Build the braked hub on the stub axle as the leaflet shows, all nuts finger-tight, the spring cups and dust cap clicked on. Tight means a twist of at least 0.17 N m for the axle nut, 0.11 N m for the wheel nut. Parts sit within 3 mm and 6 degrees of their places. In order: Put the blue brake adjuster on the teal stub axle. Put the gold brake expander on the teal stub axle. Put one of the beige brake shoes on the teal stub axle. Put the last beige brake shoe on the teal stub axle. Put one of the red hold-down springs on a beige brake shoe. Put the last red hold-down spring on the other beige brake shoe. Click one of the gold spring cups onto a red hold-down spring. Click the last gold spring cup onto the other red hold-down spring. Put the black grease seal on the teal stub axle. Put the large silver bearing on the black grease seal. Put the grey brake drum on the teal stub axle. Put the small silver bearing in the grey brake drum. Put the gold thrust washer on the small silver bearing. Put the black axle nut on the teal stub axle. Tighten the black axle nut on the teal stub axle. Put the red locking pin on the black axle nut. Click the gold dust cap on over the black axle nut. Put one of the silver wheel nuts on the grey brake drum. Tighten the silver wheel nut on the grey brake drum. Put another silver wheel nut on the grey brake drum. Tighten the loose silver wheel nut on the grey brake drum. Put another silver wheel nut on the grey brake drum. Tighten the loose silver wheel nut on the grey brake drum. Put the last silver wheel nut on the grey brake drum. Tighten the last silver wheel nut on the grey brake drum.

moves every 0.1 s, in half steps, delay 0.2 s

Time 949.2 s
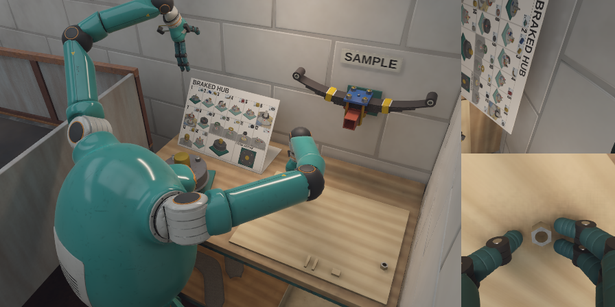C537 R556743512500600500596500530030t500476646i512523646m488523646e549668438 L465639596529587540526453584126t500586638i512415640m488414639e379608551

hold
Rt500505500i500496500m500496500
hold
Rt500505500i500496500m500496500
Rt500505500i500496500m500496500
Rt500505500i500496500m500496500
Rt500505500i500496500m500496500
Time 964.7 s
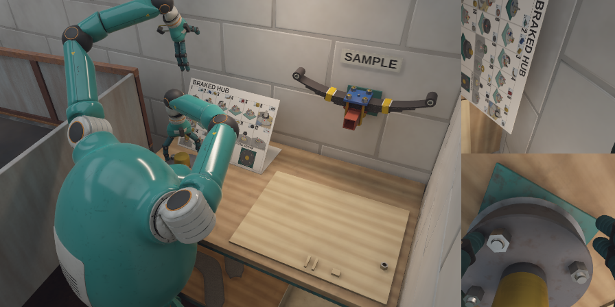C537 R451720543500600500592500539107t500438646i512562647m488562646e494655483 L465639596529587540526453584126t500586638i512415640m488414639e379608551

R520500509
R493500515
R483498523
R484498530
R492498532
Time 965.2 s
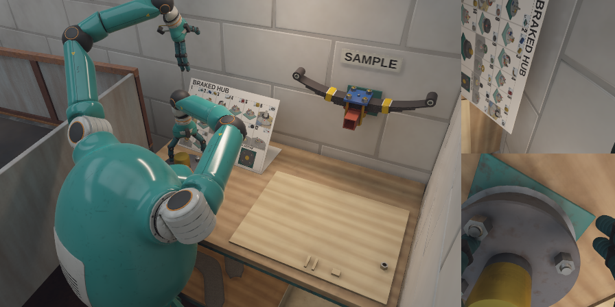C537 R455721543500600500592500540111t500434645i512562647m488562646e499655482 L465639596529587540526452584126t500586638i512415640m488414639e379608551

R496500527t500505501
R487500505t500506501
R474500484
R480500482t500503501
Rt500499500
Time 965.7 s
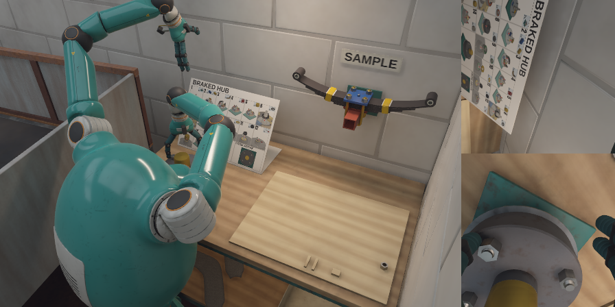C537 R451720547500600500592500539109t500436645i512562647m488562646e492656484 L465639596529587540526453584126t500586638i512415640m488414639e379608551

hold
R499500502
hold
R502500496
R508500482
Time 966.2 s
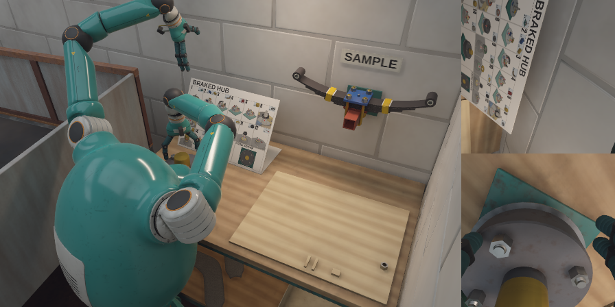C537 R450720545500600500592500539109t500436645i512562647m488562646e492655484 L465639596529587540526453584126t500586638i512415640m488414639e379608551

R519500469
R533500480
R540500499
R520500509
R494500513
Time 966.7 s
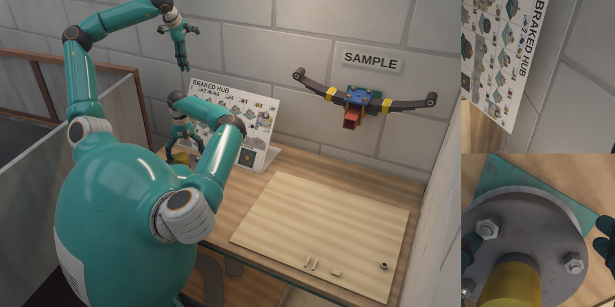C537 R455720541500600500592500539109t500436645i512562647m488562646e499655482 L465639596529587540526453584126t500586638i512415640m488414639e379608551

R484498521
R485498528
R492500532t500503501
R498500528t500505501
R487500505
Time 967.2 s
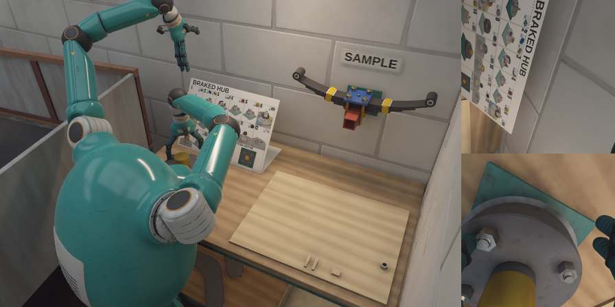C537 R453720546500600500592500540113t500432645i512562647m488562646e495655483 L465639596529587540526452584126t500586638i512415640m488414639e379608551

R476500480t500506502
R488500464t500503501
R511500461t500499500
R533500480
R539500501
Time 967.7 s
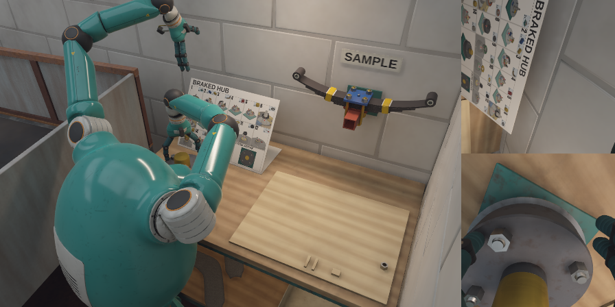C537 R451720543500600500592500539107t500438646i512562647m488562646e494655483 L465639596529587540526453584126t500586638i512415640m488414639e379608551

R520500509
R494500513
R484500521
R485500528
R492498532t500504501
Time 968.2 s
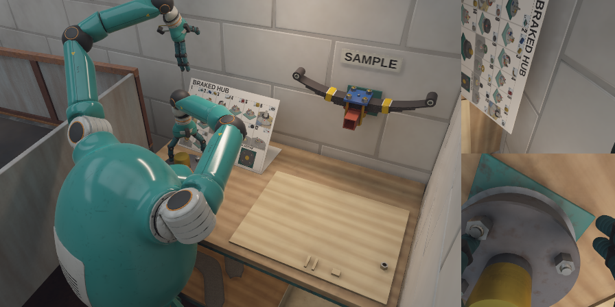C537 R455720543500600500592500539112t500434645i512562647m488562646e499655482 L465639596529587540526452584126t500586638i512415640m488414639e379608551

R496498527
R487500505t500506501
R476500480t500506501
R487500466t500503501
R510500463t500499500
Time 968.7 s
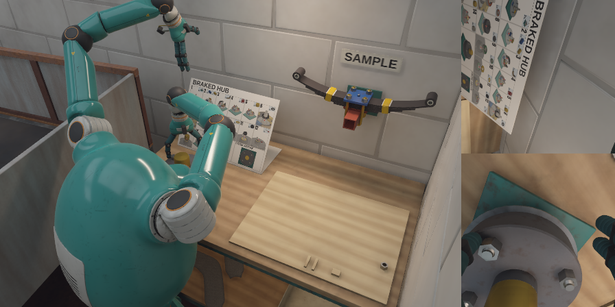C537 R451720547500600500592500539109t500436645i512562647m488562646e492656484 L465639596529587540526453584126t500586638i512415640m488414639e379608551

R533500480
R540500499
R520500509
R492500512
R484500521
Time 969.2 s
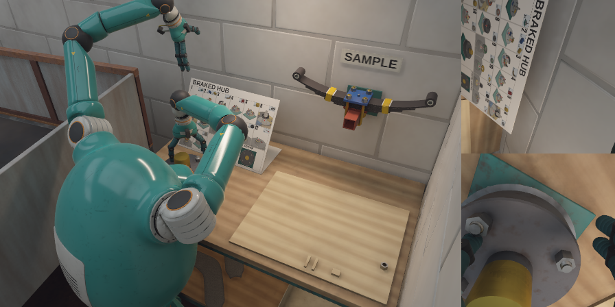C537 R456720542500600500592500539110t500435645i512562647m488562646e501654482 L465639596529587540526453584126t500586638i512415640m488414639e379608551

R485500528
R492500532
R496500527t500505501
R487500505
R476500480t500506501
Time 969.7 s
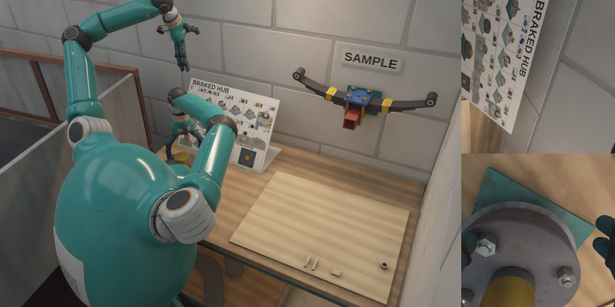C537 R453721547500600500592500539113t500433645i512562647m488562646e493656484 L465639596529587540526453584126t500586638i512415640m488414639e379608551

R488498464t500503501
R511500461t500499500
R533500480
R539500501
R520500509
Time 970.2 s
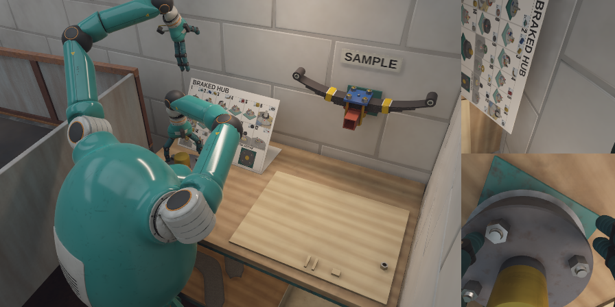C537 R452720541500600500592500539108t500437646i512562647m488562646e497654483 L465639596529587540526453584126t500586638i512415640m488414639e379608551

R494500513
R484500521
R485500528
R492500532t500503501
R496500527t500505501
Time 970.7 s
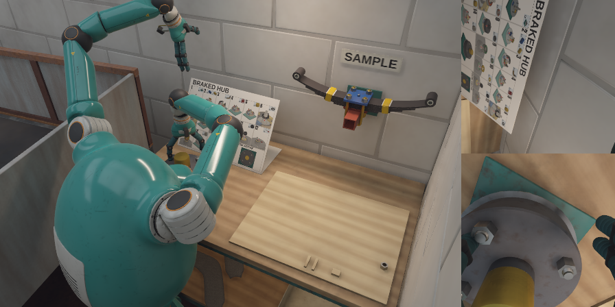C537 R454721544500600500592500540112t500433645i512562647m488562646e497655483 L465639596529587540526452584126t500586638i512415640m488414639e379608551

R488500503
R476500480t500506501
R487500466t500503501
R510500463t500499500
R534500478
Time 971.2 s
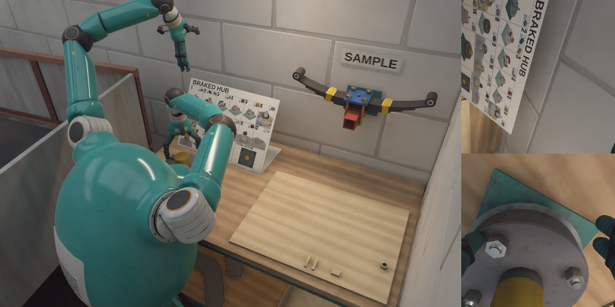C537 R450721545500600500592500539107t500438646i512562647m488562646e492655484 L465639596529587540526453584126t500586638i512415640m488414639e379608551

R540500499
R518500508
R492500512
R484498521
R485500528
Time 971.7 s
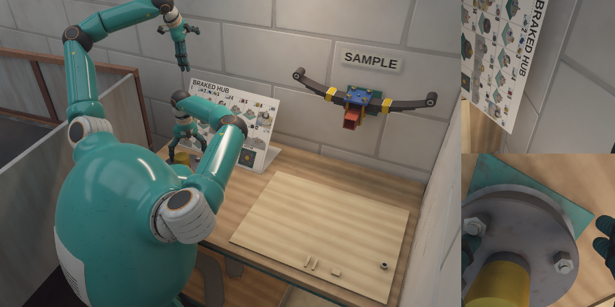C537 R456721542500600500592500539110t500435645i512562647m488562646e500655482 L465639596529587540526453584126t500586638i512415640m488414639e379608551

R492500532
R497500525t500504501
R487500505t500505501
R474500484t500505501
R479500484
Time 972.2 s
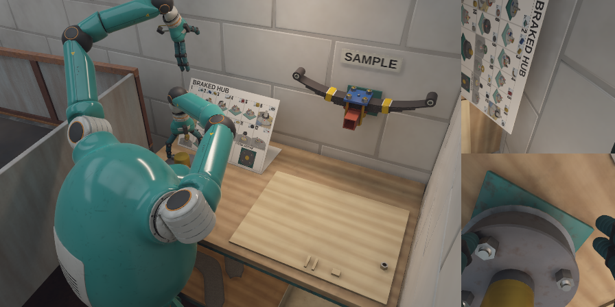C537 R453721548500600500592500539112t500433645i512562647m488562646e492656484 L465639596529587540526453584126t500586638i512415640m488414639e379608551

Rt500499500
R498500499t500499500
hold
R502500496
R509498480
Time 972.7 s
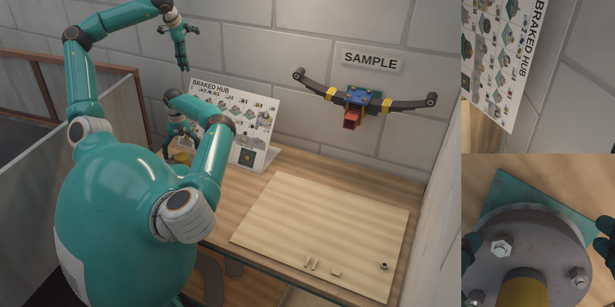C537 R449721545500600500592500539109t500436646i512562647m488562646e492655484 L465639596529587540526453584126t500586638i512415640m488414639e379608551

R521498468
R536500479
R540500499
R518500508
R494500513
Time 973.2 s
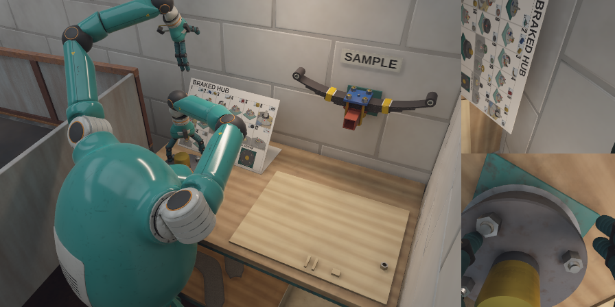C537 R455720541500600500592500539109t500436646i512562647m488562646e500654482 L465639596529587540526453584126t500586638i512415640m488414639e379608551

R484500521
R485500528
R492500532
R496500527t500504501
R487500505t500505501
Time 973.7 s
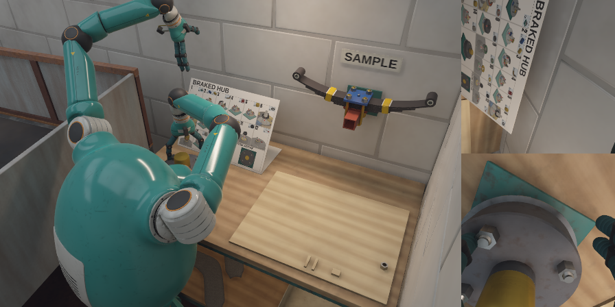C537 R453720545500600500592500540113t500433645i512562647m488562646e496655483 L465639596529587540526452584126t500586638i512415640m488414639e379608551

R478498481t500506501
R490498465t500503501
R511500461t500499500
R532502479
R539500501
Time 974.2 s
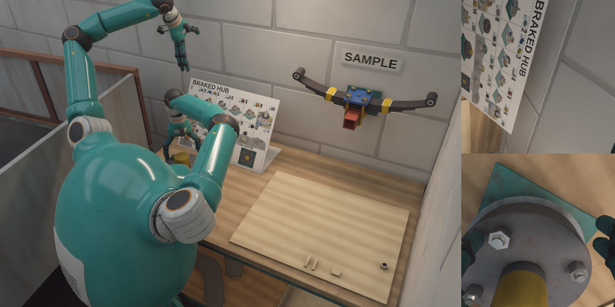C537 R451720543500600500592500539108t500438646i512562647m488562646e495655483 L465639596529587540526453584126t500586638i512415640m488414639e379608551

R518500508
R494500513
R482500520t500501500
R486500526
R493500530
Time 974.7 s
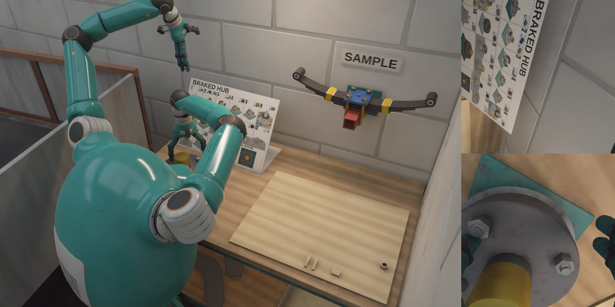C537 R455720543500600500592500539111t500434645i512562647m488562646e499655482 L465639596529587540526453584126t500586638i512415640m488414639e379608551

R497500525t500504501
R487500505t500506501
R477500483
R487500466
R511500461t500499500
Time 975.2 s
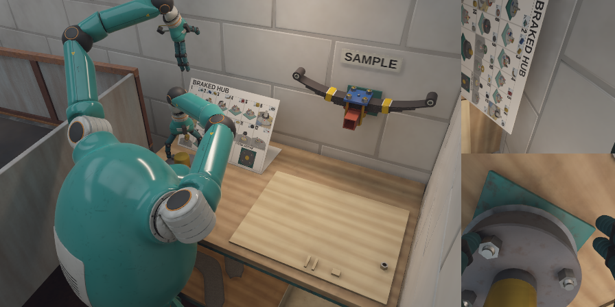C537 R452720547500600500592500539109t500436645i512562647m488562646e492655484 L465639596529587540526453584126t500586638i512415640m488414639e379608551

R532500477
R540500499
R519500511
R493500515
R482498520
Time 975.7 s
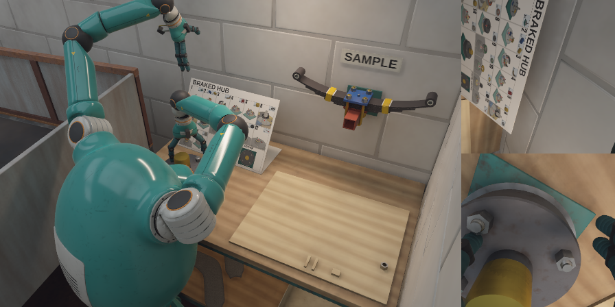C537 R457720542500600500592500539109t500436645i512562647m488562646e501654481 L465639596529587540526453584126t500586638i512415640m488414639e379608551

R486500526
R493500530
R496500527t500504501
R487500505t500505502
R478500481t500506502
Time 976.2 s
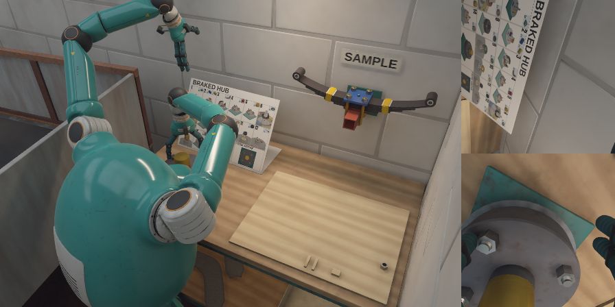C537 R453720547500600500592500539113t500432644i512562647m488562646e494655484 L465639596529587540526453584126t500586638i512415640m488414639e379608551

R487500466
R510500463t500500499
R532500479
R540500499t500498499
R520500509
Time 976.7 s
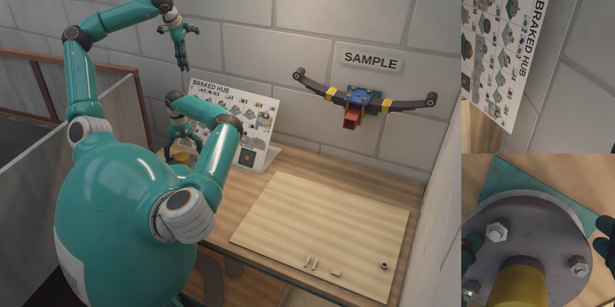C537 R452720541500600500592500539108t500438646i512562647m488562646e497654483 L465639596529587540526453584126t500586638i512415640m488414639e379608551

R494500513
R482498520
R484500526t500501501
R493500530
R496500527t500504501
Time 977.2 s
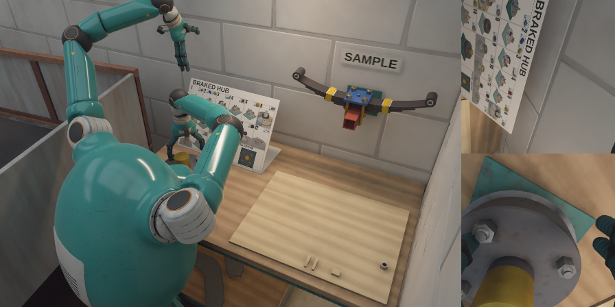C537 R454720544500600500592500540112t500433645i512562647m488562646e498655483 L465639596529587540526452584126t500586638i512415640m488414639e379608551

R487500505t500506501
R475500482
R480500482
Rt500499500
hold
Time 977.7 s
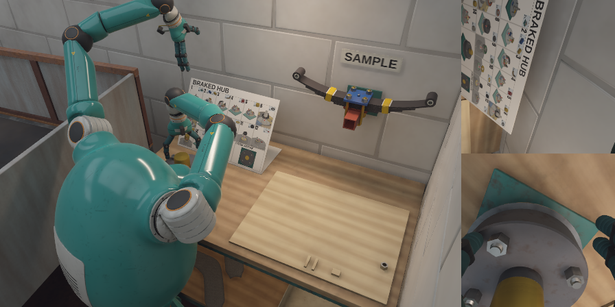C537 R450720545500600500592500539108t500437646i512562647m488562646e492655484 L465639596529587540526453584126t500586638i512415640m488414639e379608551

hold
R490500493500492500500t500508500i500492500m500491500
R481500485500484500500t500512500i500489500m500488500
R477500483500476500500t500511500i500489500m500488500
R479500484500468500500t500507500i500489500m500488500
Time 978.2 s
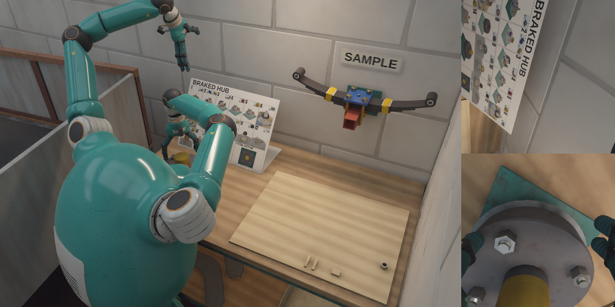C537 R448720544500600500590500543101t500440646i512559647m488558647e493655484 L465639596529587540526453584126t500586638i512415640m488414639e379608551

R477502483500462500500t500504500i500489500m500488500
R479502484500458500500t500504500i500488500m500488500
R484500488500454500500t500506500i500488500m500488500
R490500493497450501500t500508500i500488500m500488500
R497500497497446501500t500509500i500488500m500488500
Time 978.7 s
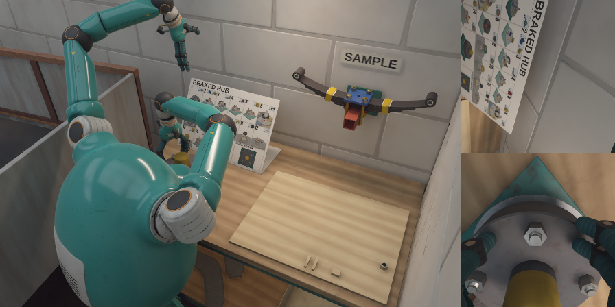C537 R442720540500600501571499570073t500451646i512541647m488540646e492655484 L465639596529587540526453584126t500586638i512415640m488414639e379608551

R500500500500448500500t500509500i500488500m500488500
R500500500500468500500t500511500i500494500m500495500
R498500499500488500500t500512500i500494500m500495500
Rt500512500i500496500
Rt500503499i500496499m500496499
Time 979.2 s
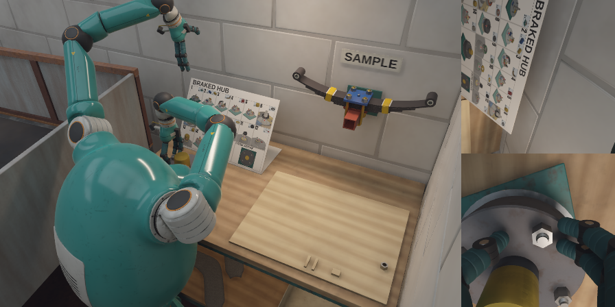C537 R442720539500600500539500592044t500465646i512526647m488525647e492655484 L465639596529587540526453584126t500586638i512415640m488414639e379608551

Rt500513496i500487497m500488497
Rt500505500i500495500m500496500
R501500503500502500500i500497501m500497501
Rt500501502i500503501m500504502
R500500500500502500500t500504500
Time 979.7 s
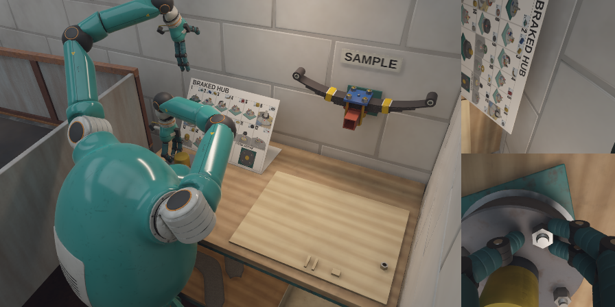C537 R442720539500600500539500592022t500478644i512518646m488518646e492655484 L465639596529587540526453584126t500586638i512415640m488414639e379608551

R500500500500502500500t500505500m500503500
R500500500500502500500t500505500
R500500500500502500500t500505500
R498500499500502500500t500505500
R500500500500510500500t500505500
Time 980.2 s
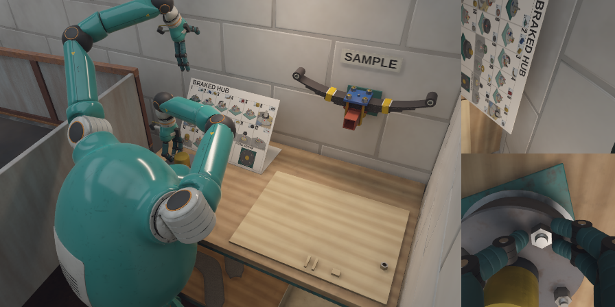C537 R442720539500600500540500592021t500483645i512520647m488521647e492655484 L465639596529587540526453584126t500586638i512415640m488414639e379608551

R499500502500544500500t500505500
R499500502500580500500t500503498i500497499m500497499
R498500504502596501500t500513494i500489497m500489497
R498500504502600501500t500523487i500481493m500481493
R500500504500600500500t500530481i500476489m500477490
